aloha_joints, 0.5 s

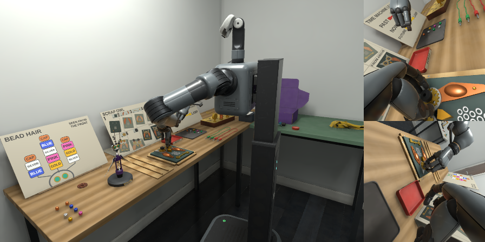R joints 64 85 -88 121 103 -22 -70, 520 -204 918, 44 1 -90, -8 100 -3, 29, tips 17 15 108, 27 77 109, 6 44 74, -13 40 67. L joints 45 64 -80 122 49 -33 15, 453 74 855, -1 0 -100, -45 89 1, 32, tips 17 -23 123, 26 -71 124, 6 -71 124, -13 -40 67. Torso joints 712. Base. Camera -272 1169 1378, 47 -84 -28, -88 -48 -4
[0.790, 1.124, -1.391, 2.127, 0.853, -0.584, 0.255, 0.34, 0.017, -0.023, 0.123, 0.026, -0.071, 0.124, 0.006, -0.071, 0.124, -0.013, -0.040, 0.067, 1.125, 1.484, -1.544, 2.113, 1.806, -0.380, -1.222, 0.30, 0.017, 0.015, 0.108, 0.027, 0.077, 0.109, 0.006, 0.044, 0.074, -0.013, 0.040, 0.067, 0.712, 0.000, 0.000, 0.000]

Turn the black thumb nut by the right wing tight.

[0.369, 0.822, -1.139, 2.149, 0.033, -1.250, 1.268, 0.34, 0.017, -0.023, 0.123, 0.025, -0.071, 0.124, 0.006, -0.071, 0.124, -0.013, -0.040, 0.066, 1.125, 1.484, -1.544, 2.113, 1.806, -0.380, -1.222, 0.30, 0.017, 0.015, 0.108, 0.026, 0.077, 0.109, 0.006, 0.043, 0.074, -0.013, 0.041, 0.066, 0.712, 0.000, 0.000, 0.000]
